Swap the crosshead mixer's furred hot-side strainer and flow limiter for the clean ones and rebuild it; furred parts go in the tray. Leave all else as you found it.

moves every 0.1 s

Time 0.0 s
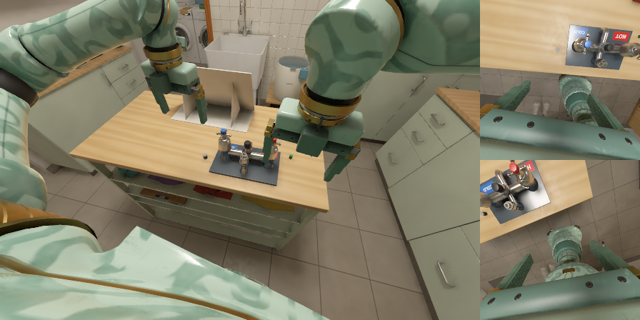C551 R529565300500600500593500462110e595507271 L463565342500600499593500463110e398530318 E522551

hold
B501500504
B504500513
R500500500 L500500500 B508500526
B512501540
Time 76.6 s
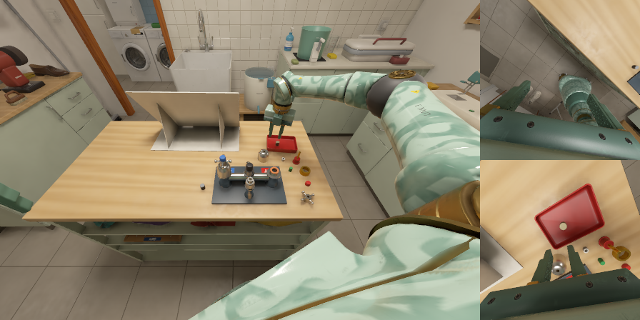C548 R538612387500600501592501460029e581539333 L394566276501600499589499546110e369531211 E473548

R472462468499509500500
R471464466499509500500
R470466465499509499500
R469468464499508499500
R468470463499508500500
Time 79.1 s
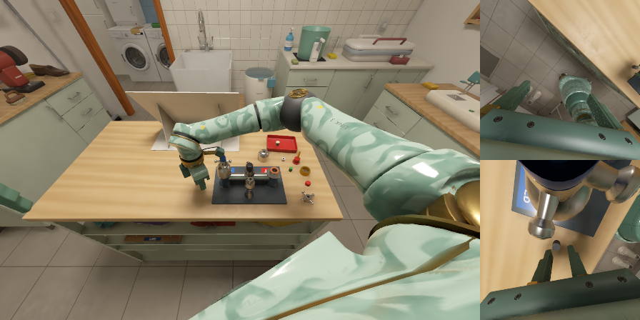C548 R465625334500600500552500414029e534549334 L394566276501600499589499546110e369531211 E473548

R501504500
hold
hold
hold
R500501503
R500502505
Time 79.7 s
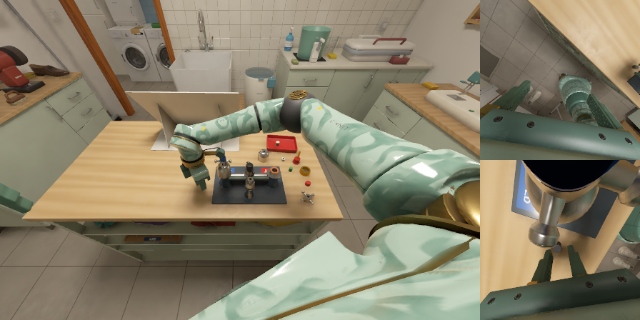C548 R465626334500600500552500414029e534549334 L394566276501600499589499546110e369531211 E473548

R500504504
R500506503
R500507501
R500506500
R500504500
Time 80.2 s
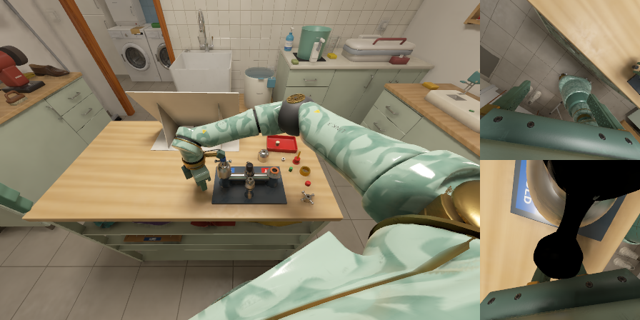C548 R465629336500600500552500414029e534551333 L394566276501600499589499546110e369531211 E473548

hold
R500500499
R500500499500500500471
hold
hold
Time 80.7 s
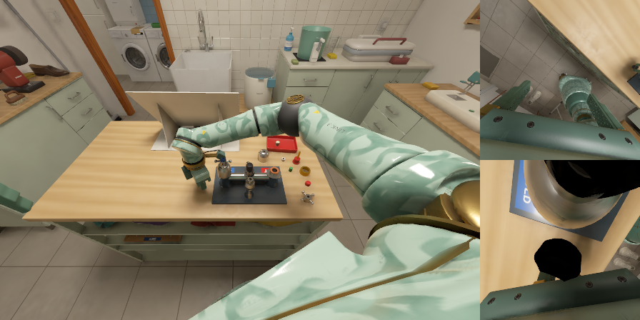C548 R465630336500600500552500414015e534552333 L394566276501600499589499546110e369531211 E473548

hold
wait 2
R500493500
R500484500
R501471500
R501459500
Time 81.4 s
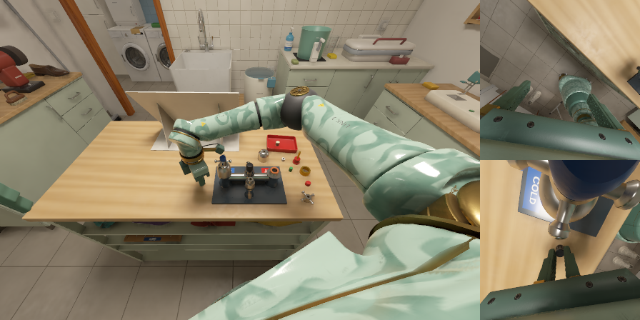C548 R465621336500600500552500414016e535548334 L394566276501600499589499546110e369531211 E473548

R502452499e507475504
R503448499500499500500
R507447500500492500500
R512448500500485499500
R521452501500481499500
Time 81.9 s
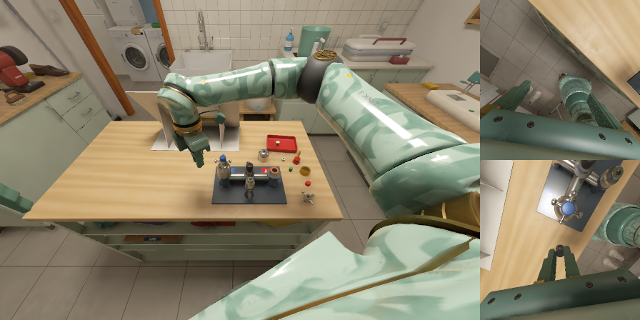C548 R469593336499600501564501423016e540531336 L394566276501600499589499546110e369531211 E473548

R530459502499480499500
R541469503499480499500
R548481503500481499500
R552494504500481500500
R553504504499481499500
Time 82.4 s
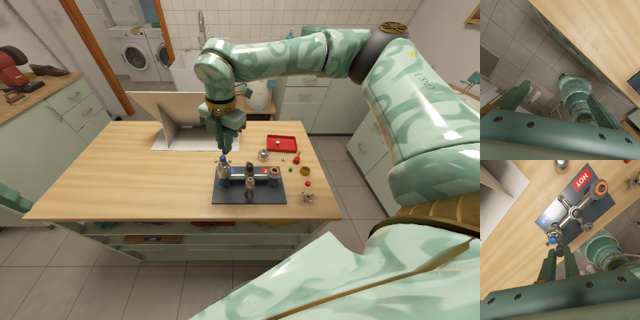C548 R492582338499600500587501451016e562521335 L394566276501600500589499546110e369531211 E473548

R552512504499480499500
R551517504500480499500
R550521503500481499500
R548525503500481499500
R546527503500481499500
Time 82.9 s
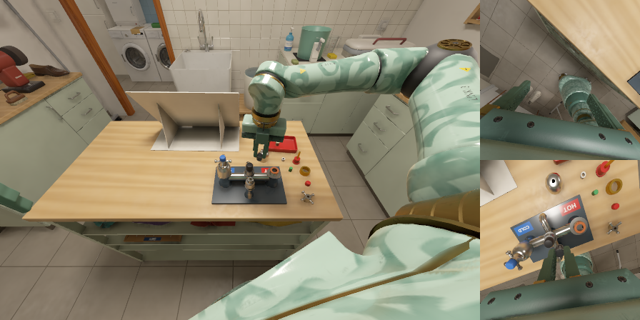C548 R519593339500600500599500485016e587526329 L394566276501600500589499546110e369531211 E473548

R542528503500481500500
R533525502500481500500
R523520501500482500500
R511513501500487499500
R503509500500493499500
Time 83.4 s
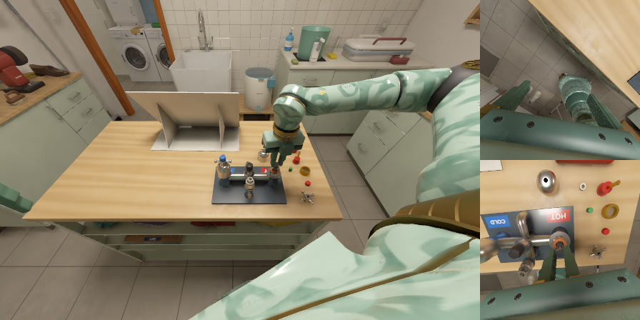C548 R532604340500600500599500515016e600532323 L394566276501600500589499546110e369531211 E473548

R500505500
R500503500
hold
hold
hold
R500503500
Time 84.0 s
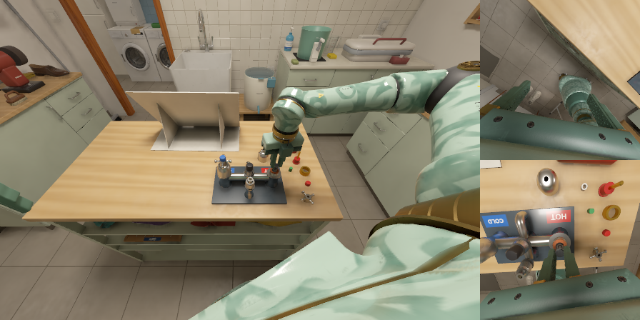C548 R532606340500600500599500516016e599532323 L394566276501600499589500546110e369531211 E473548

R500507500
R500510500501500501500
R500510500
R500508499500500500500
R500506499
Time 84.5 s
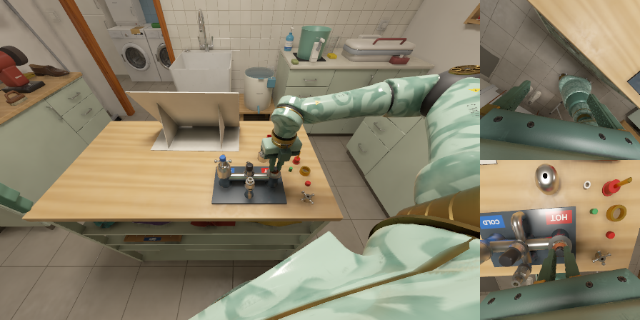C548 R532611340500600500599500516016e599534323 L394566276501600499589500546110e369531211 E473548

R500504500
R500502500
hold
hold
R500501500500500500513
hold
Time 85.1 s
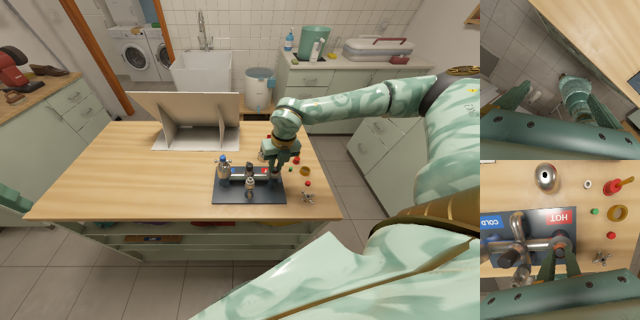C548 R532611341500600500599500516029e598534324 L394566276501600499589499546110e369531211 E473548

hold
hold
R501496499
R501490500500501500500
R506487505
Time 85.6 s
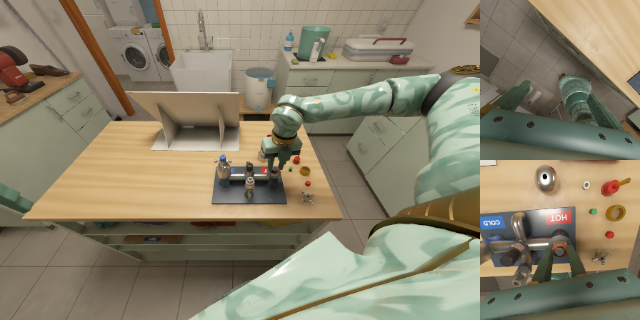C548 R532609341500600500599500515029e599534323 L394566276501600499589499546110e369531211 E473548

R515487512500501500500
R524491521500502500510
R532497528500502500500
R536502532500502500500
R537505533500502500500
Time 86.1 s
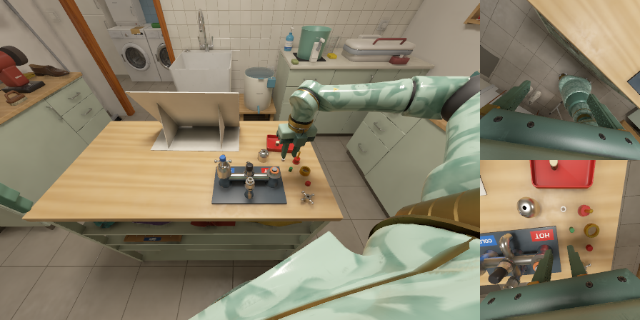C548 R547607354499600500599501512034e606534318 L394566276501600500589499546110e369531211 E473548

R537508532500502500500
R536510532
R530511527501502499500
R521511519501502499500
R511510510
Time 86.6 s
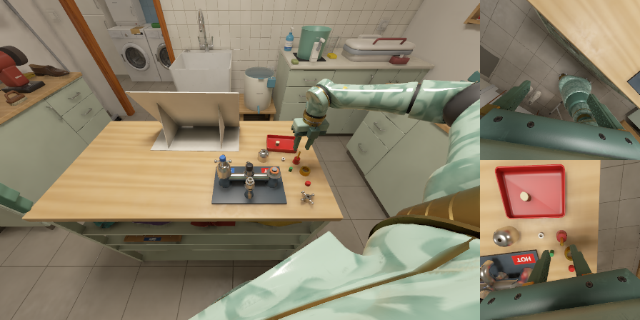C548 R563613368500600500600500509039e608536316 L394566276501600499589499546110e369531211 E473548

R504508504
R501506501501501500500
R500504499
R500502499500500500500
hold
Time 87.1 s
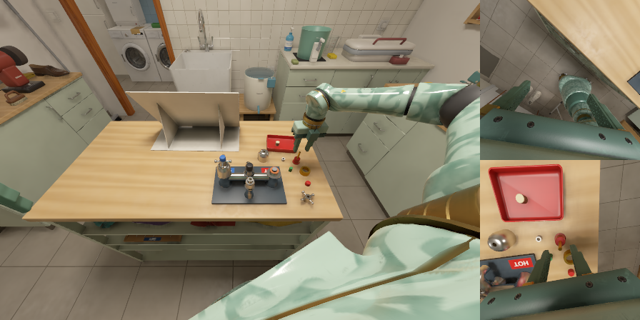C548 R563615368500600500600500508039e608537316 L394566276501600499589500546110e369531211 E473548

hold
R500505500
R500513500
R500522500
R500528499e493504506
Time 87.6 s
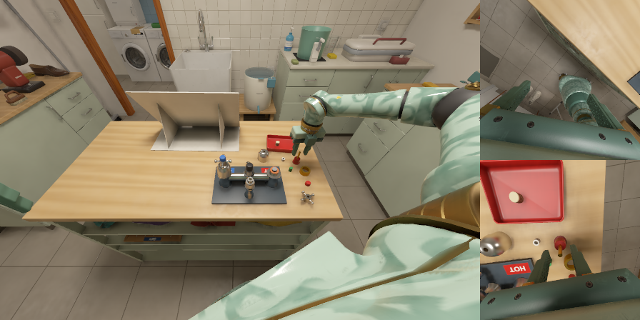C548 R563622368500600500600500508039e607538317 L394566276501600499589500546110e369531211 E473548

R500527499
R500522500
R500515499
R500508500
R500504500
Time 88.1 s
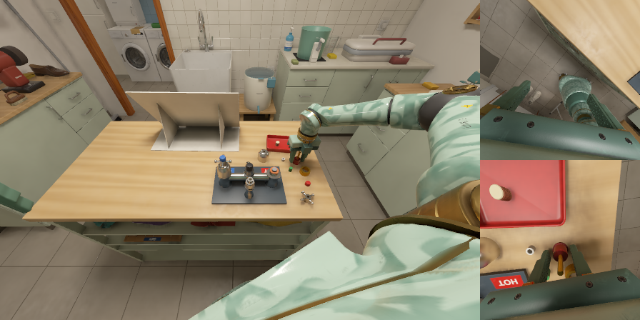C548 R563631369500600500600500508039e603541320 L394566276501600499589500546110e369531211 E473548

hold
hold
R500500500500500500461
hold
R500500499
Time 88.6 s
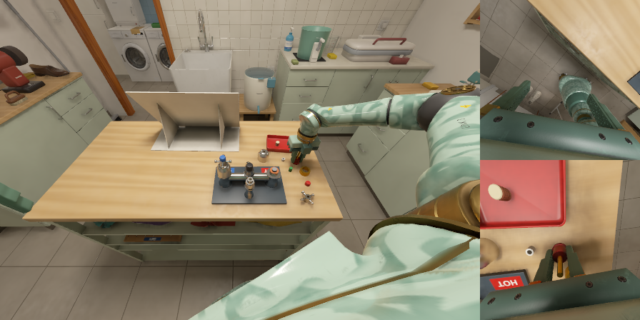C548 R563632369500600500600500508024e603541320 L394566276501600499589499546110e369531211 E473548

hold
hold
hold
R498494498500497500500
R495487495500493500500
R487478488500490500500
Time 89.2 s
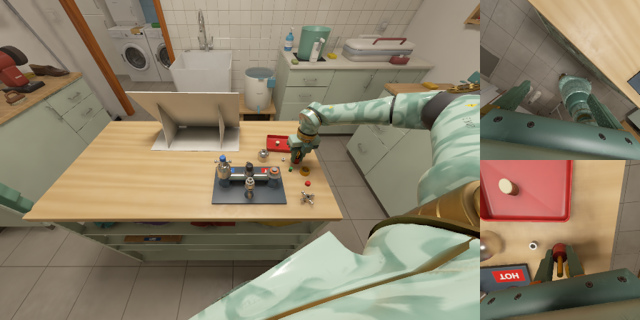C548 R562628367500600500599500515024e604540319 L394566276501600499589500546110e369531211 E473548

R479471480500488500500
R473468475500488500500
R470467472500488500500
R469468471499488500500
R467469471499488500500
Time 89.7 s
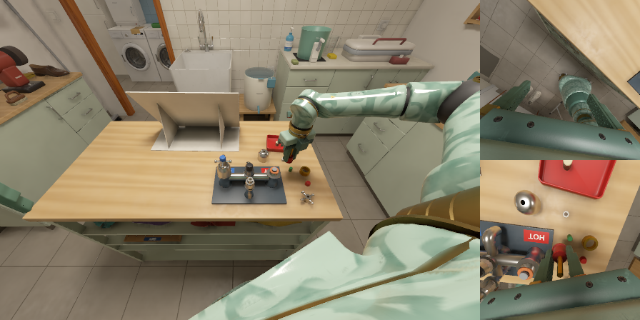C548 R548613355500600501594500535024e606535318 L394566276501600499589500546110e369531211 E473548

R466472470499488500500
R467476470500488500500
R472486474500488500500e487490510
R480497482499489500500
R490504491499492500500
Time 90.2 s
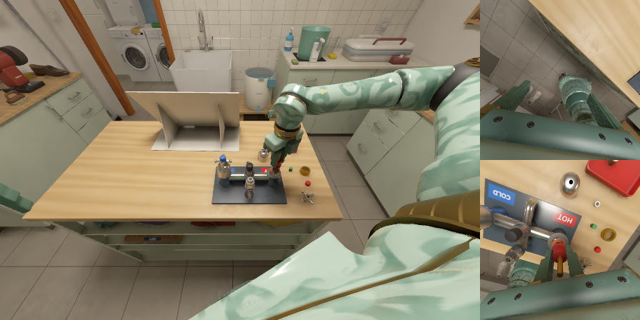C548 R532604341500600500583500556024e600530322 L394566276501600499589500546110e369531211 E473548

R497507496
R500506499500498500500
R500503500
hold
hold
hold
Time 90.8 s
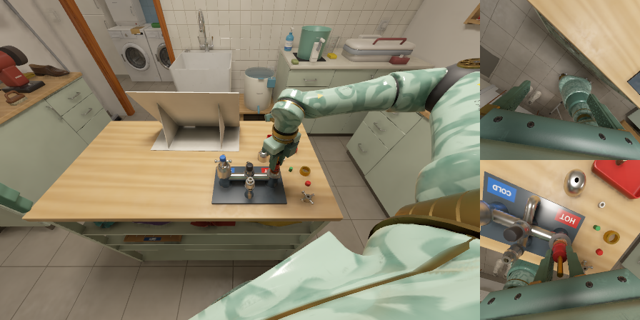C548 R532606341500600500582500558024e599531323 L394566276501600499589499546110e369531211 E473548

R500503500
R500507500
R500508500
R500507500
R500504500
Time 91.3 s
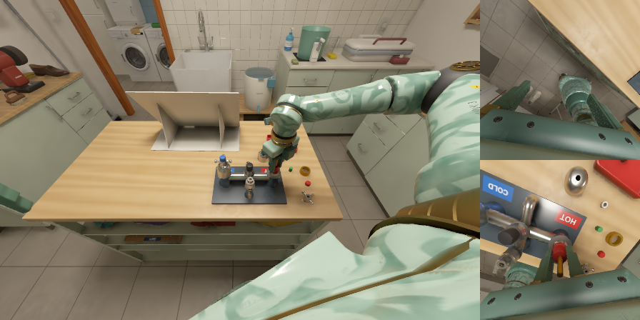C548 R532609341500600500582500558024e598532324 L394566276501600499589500546110e369531211 E473548

R500502499
hold
hold
hold
R501501500500500501513
hold
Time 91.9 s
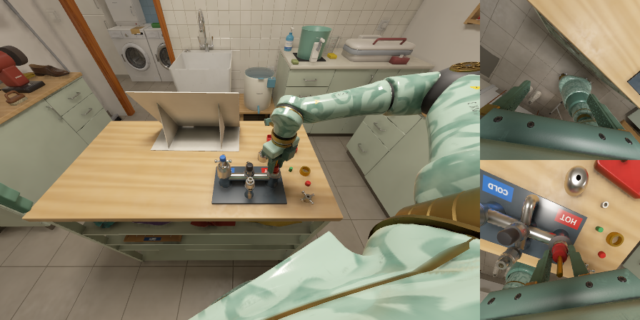C548 R532610341500600500581500558037e598533324 L394566276501600499589499546110e369531211 E473548

R500500500
hold
R500496500500501500500
R501490499500503500500
R501479499500505500500
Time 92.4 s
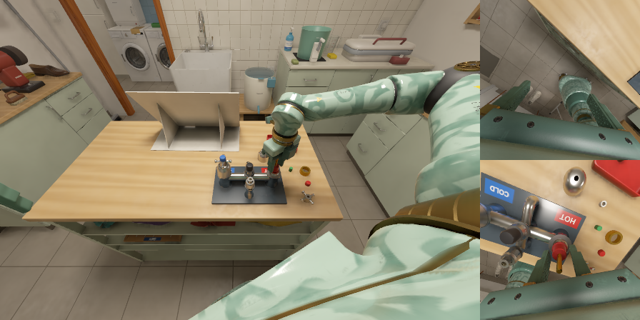C548 R532607340499600500583500555037e599532323 L394566276501600499589499546110e369531211 E473548

R500466500500505500500
R500458500500506499500
R502457499500506499500
R509468502500506500500
R521487507499506500500
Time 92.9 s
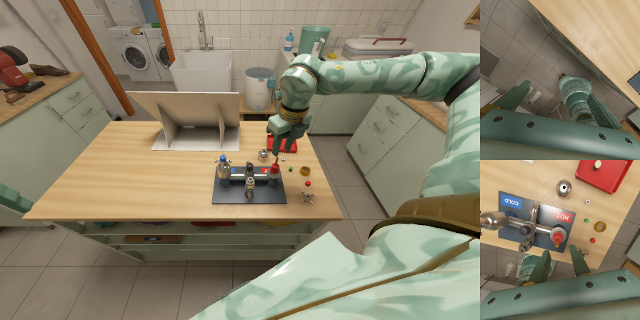C548 R534589342499600501589500546037e603527320 L394566276501600499589499546110e369531211 E473548

R532504512499506500516
R539516514500506500500
R542523515500506499500
R541527515500506499500
R539531514500506500500
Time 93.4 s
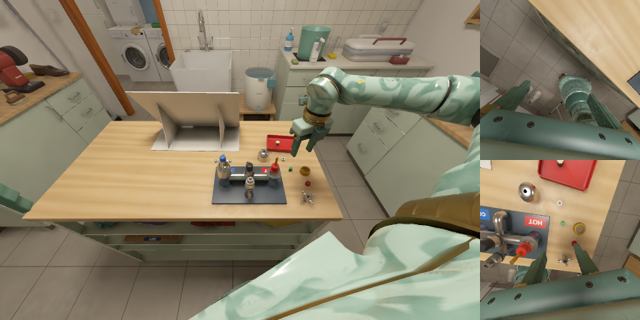C548 R555600349499600499593501536053e614534310 L394566276501600500589499546110e369531211 E473548

R536534513501506500500
R531538511501507500500
R525542509500507500500
R517541506500506499500
R508533503501506499500
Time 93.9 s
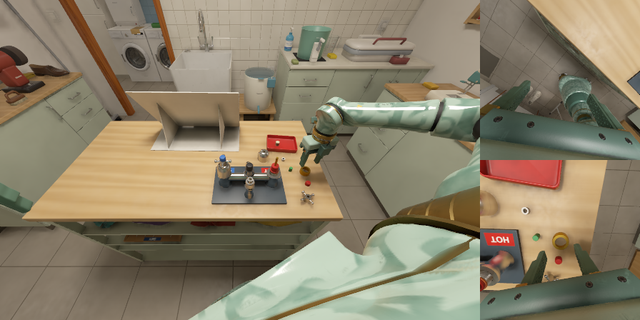C548 R569620354500600499597500524053e617538306 L394566276501600499589499546110e369531211 E473548

R502522501501505500500
R500513500
R499507500500501500500
R499504500500501500500
hold
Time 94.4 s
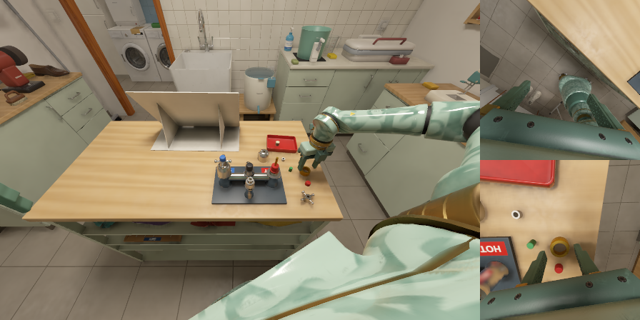C548 R569626354500600500598500520053e615539308 L394566276501600499589500546110e369531211 E473548

R500500499
hold
hold
hold
R500507500
R500513500
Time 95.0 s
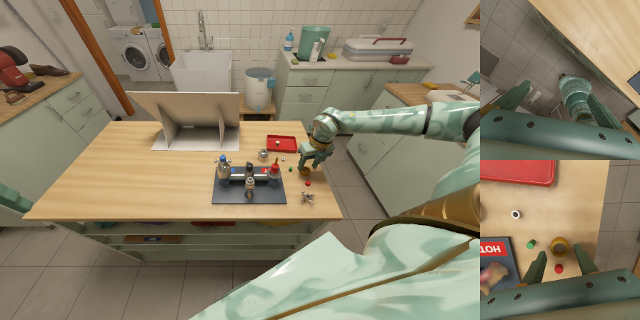C548 R569627354500600500598500520053e615539309 L394566276501600499589500546110e369531211 E473548

R500514500
R500510500
R500506499
R500503500
R500501500
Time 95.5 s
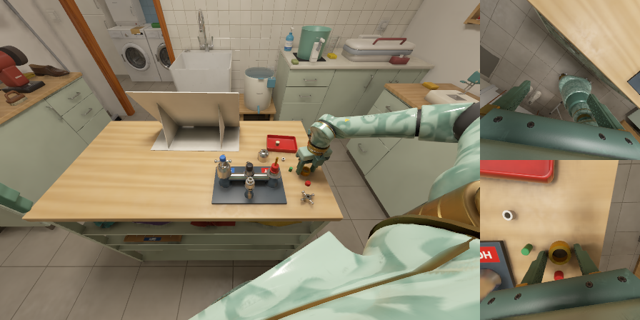C548 R569633354500600500598500520053e613540311 L394566276501600499589500546110e369531211 E473548

hold
R500500500501500500460
R500500500501500500460
R500500499500500500460
hold
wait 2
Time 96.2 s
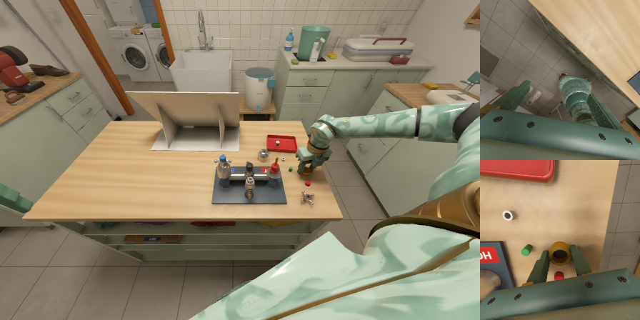C548 R569633354500600500598500520040e613540311 L394566276501600499589499546110e369531211 E473548

R500493499500498500500
R499484499500496500500
R495470498500494500500
R490458496500493500500
R483453493500493500500
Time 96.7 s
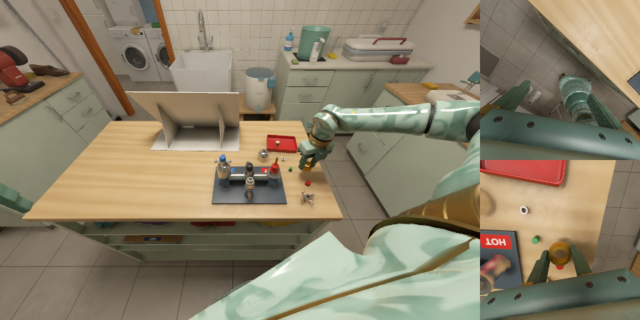C548 R567621353500600501596500528040e616539307 L394566276501600499589500546110e369531211 E473548

R476452490500493500500
R470455488499493500500
R467458487499493500500
R463461486500493500500e485485517
R460465485500493500500e480482521
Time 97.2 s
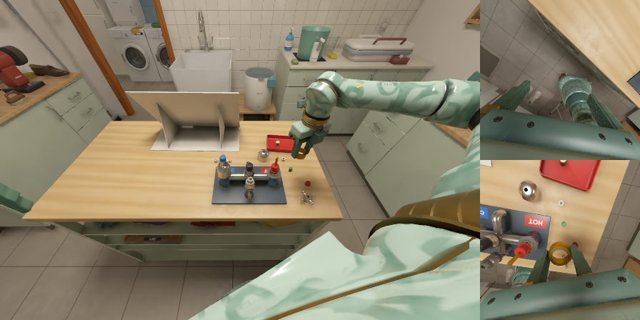C548 R550598347499600501592500540040e613534311 L394566276501600499589500546110e369531211 E473548

R458472484499493500500e475483524
R458481484499493500500e473485522
R468498488500493500500
R481514492500493500500
R492524496500493501500
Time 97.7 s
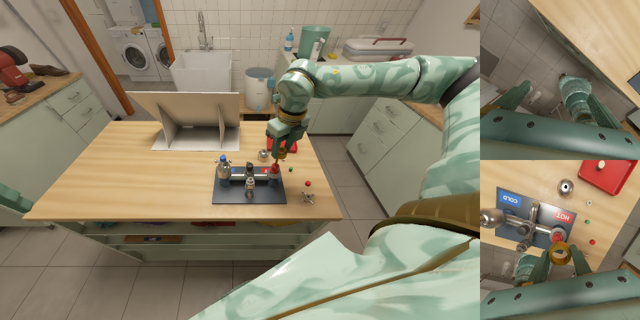C548 R532593341501600500586499552040e601528321 L394566276501600499589500546110e369531211 E473548

R497527499500494501500
R500521500500496501500
R500512500500497500500
R500505500
R500503499
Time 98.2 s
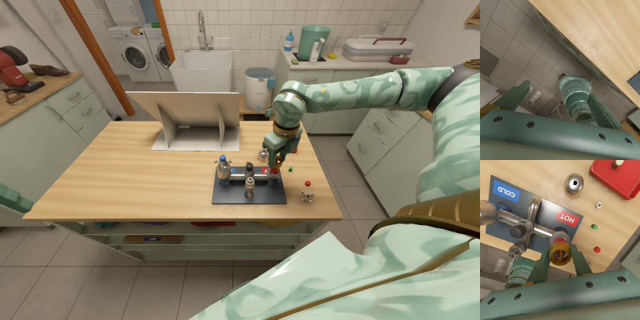C548 R532602341500600500582500558040e600531323 L394566276501600499589500546110e369531211 E473548

hold
hold
hold
R500507500
R500514500
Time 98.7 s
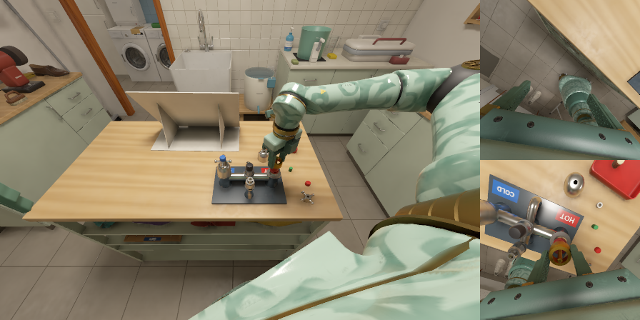C548 R531604341500600500582500558040e599532323 L394566276501600499589499546110e369531211 E473548

R500516500
R500514500
R500512500
R500510499
R500507499
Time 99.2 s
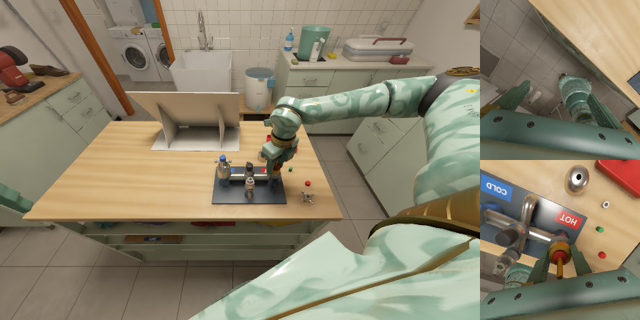C548 R531611341500600500582500558040e598535324 L394566276501600499589500546110e369531211 E473548

R500504500
R500501500500500501500
hold
hold
hold
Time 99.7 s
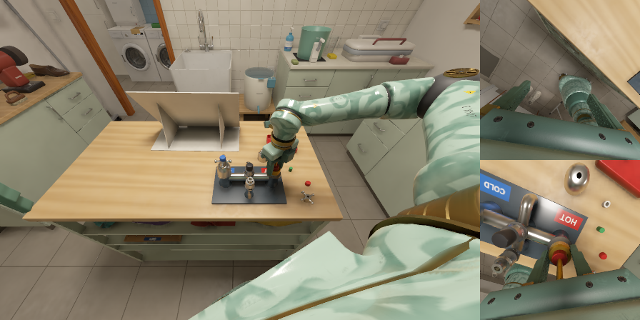C548 R532612341500600500582500558040e598535324 L394566276501600500589499546110e369531211 E473548

R499501500500523501500
R499501500500546501500
R499501500500556501500
R500501500500556501500
R499501500500556501500e502503499
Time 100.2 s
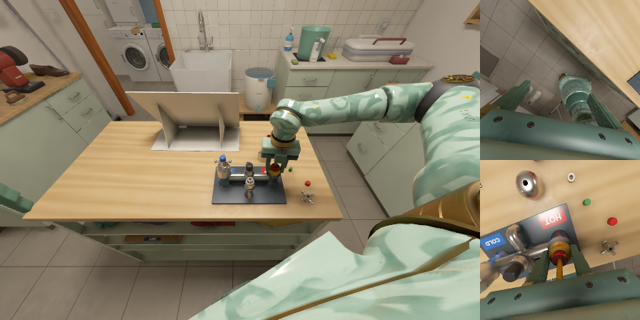C548 R532612341500600500597500477040e599538324 L394566276501600500589499546110e369531211 E473548

R499501500500557501500
R499501500500556501500
R499501500500556501500
R499501500500556501500
R499501500500556501500
